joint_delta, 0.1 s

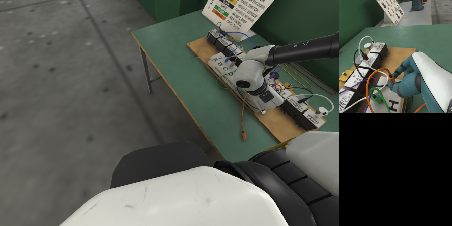R joints -26 122 115 -104 96 38, 287 -516 107, 23 -68 -69, -95 -32 -1, 2, tips 15 36 124, 16 60 125, 7 45 64, -10 43 57, -22 42 51. Torso joints 215. Base. Head -12 57. Camera 133 -20 524, 38 -11 -92, -21 -98 3

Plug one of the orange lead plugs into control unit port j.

R499504496504500495498t501506498i500495499m500500499r500500500l500500500 B500500500
